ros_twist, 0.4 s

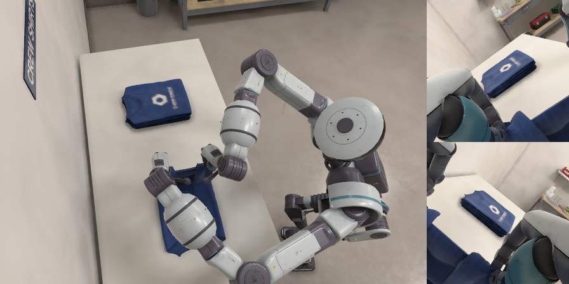R 658 45 253, 6 -16 -98, 49 -85 17, 0, tips 22 53 150, 28 73 154, 5 70 153. L 845 106 256, 7 -17 -98, -30 94 -18, 0, tips 23 -54 151, 26 -70 155, 6 -65 153. Base. Camera 644 806 1509, 0 -57 -82, -99 -9 6

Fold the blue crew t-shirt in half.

right_twist: {linear: {x: 0.000, y: 0.002, z: 0.000}, angular: {x: -0.01, y: 0.00, z: 0.00}}
right_gripper: {position: 0.000}
right_thumb: {thumb_x: 0.000, thumb_y: 0.000, thumb_z: 0.000}
right_index: {index_x: 0.000, index_y: 0.000, index_z: 0.000}
right_middle: {middle_x: 0.000, middle_y: 0.000, middle_z: 0.000}
left_twist: {linear: {x: 0.000, y: 0.000, z: 0.000}, angular: {x: 0.00, y: 0.00, z: 0.00}}
left_gripper: {position: 0.000}
left_thumb: {thumb_x: 0.000, thumb_y: 0.000, thumb_z: 0.000}
left_index: {index_x: 0.000, index_y: 0.000, index_z: 0.000}
left_middle: {middle_x: 0.000, middle_y: 0.000, middle_z: 0.000}
cmd_vel: {linear: {x: 0.000, y: 0.000}, angular: {z: 0.000}}
